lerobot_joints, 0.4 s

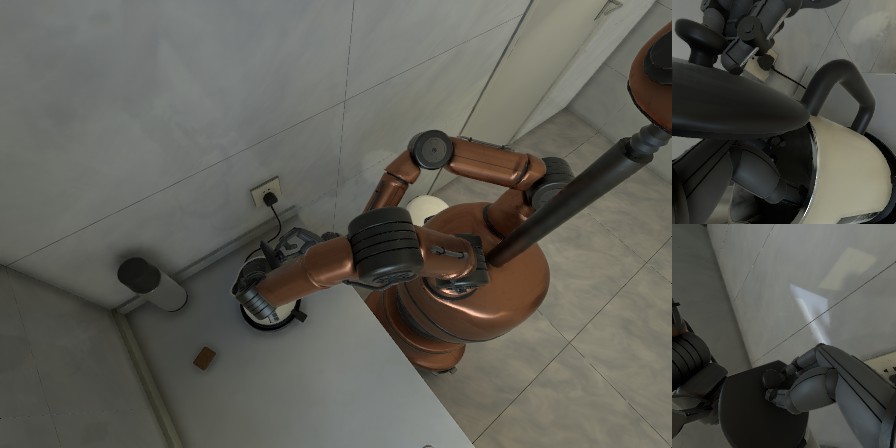R joints -36 91 35 85 -22 -73 27, 303 466 282, -6 100 3, 88 3 48, 4, tips 12 28 105, 13 52 106, 6 37 61, -8 33 55. L joints 55 19 -8 106 -135 -38 62, 308 534 173, -5 8 -100, -96 28 7, 44, tips 12 0 105, 13 -77 107, 5 -36 62, -8 -34 55. Torso joints 155. Camera 8 573 1016, 34 -32 -89, -61 -79 5
{"right_j1.pos": -36.3, "right_j2.pos": 90.7, "right_j3.pos": 34.8, "right_j4.pos": 84.6, "right_j5.pos": -22.3, "right_j6.pos": -72.5, "right_j7.pos": 27.1, "right_grip.pos": 4, "right_thumb_x.pos": 12.2, "right_thumb_y.pos": 28.0, "right_thumb_z.pos": 104.8, "right_index_x.pos": 13.0, "right_index_y.pos": 52.0, "right_index_z.pos": 105.8, "right_middle_x.pos": 5.7, "right_middle_y.pos": 36.5, "right_middle_z.pos": 61.4, "right_ring_x.pos": -8.5, "right_ring_y.pos": 33.5, "right_ring_z.pos": 54.7, "left_j1.pos": 55.0, "left_j2.pos": 18.7, "left_j3.pos": -8.4, "left_j4.pos": 105.8, "left_j5.pos": -135.2, "left_j6.pos": -37.5, "left_j7.pos": 62.1, "left_grip.pos": 55, "left_thumb_x.pos": 12.4, "left_thumb_y.pos": 0.2, "left_thumb_z.pos": 104.6, "left_index_x.pos": 12.7, "left_index_y.pos": -77.2, "left_index_z.pos": 107.0, "left_middle_x.pos": 5.4, "left_middle_y.pos": -36.2, "left_middle_z.pos": 62.2, "left_ring_x.pos": -8.4, "left_ring_y.pos": -34.0, "left_ring_z.pos": 55.4, "t1.pos": 154.9}

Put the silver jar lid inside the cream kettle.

{"right_j1.pos": -36.3, "right_j2.pos": 90.7, "right_j3.pos": 34.8, "right_j4.pos": 84.7, "right_j5.pos": -22.3, "right_j6.pos": -72.5, "right_j7.pos": 27.1, "right_grip.pos": 3, "right_thumb_x.pos": 12.5, "right_thumb_y.pos": 28.7, "right_thumb_z.pos": 104.7, "right_index_x.pos": 13.0, "right_index_y.pos": 51.5, "right_index_z.pos": 105.7, "right_middle_x.pos": 5.6, "right_middle_y.pos": 36.5, "right_middle_z.pos": 61.5, "right_ring_x.pos": -8.5, "right_ring_y.pos": 33.4, "right_ring_z.pos": 54.8, "left_j1.pos": 51.0, "left_j2.pos": 13.2, "left_j3.pos": -11.7, "left_j4.pos": 102.7, "left_j5.pos": -142.1, "left_j6.pos": -43.8, "left_j7.pos": 71.5, "left_grip.pos": 45, "left_thumb_x.pos": 12.5, "left_thumb_y.pos": -4.0, "left_thumb_z.pos": 104.9, "left_index_x.pos": 12.7, "left_index_y.pos": -78.6, "left_index_z.pos": 106.5, "left_middle_x.pos": 5.4, "left_middle_y.pos": -36.3, "left_middle_z.pos": 61.9, "left_ring_x.pos": -8.4, "left_ring_y.pos": -34.1, "left_ring_z.pos": 55.0, "t1.pos": 154.9}
